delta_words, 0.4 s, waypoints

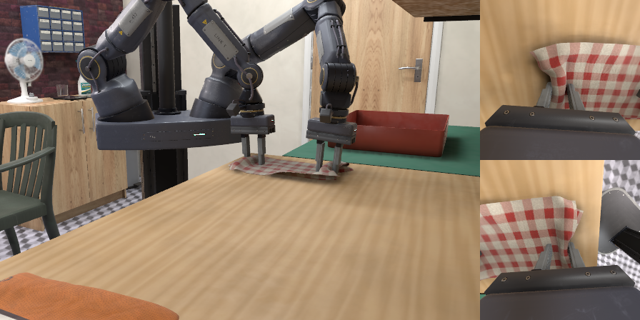R 39 268 1167, 6 100 -3, -87 7 48, 32. L 217 268 1068, -6 100 3, -88 -7 48, 30. Base. Camera 281, 0 22 97, 100 0 0

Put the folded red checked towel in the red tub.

R right 4 up 4 near 3 tipright 1 close 4 L left 5 up 4 away 2 tipaway 1 tipleft 1 close 8 B500500500
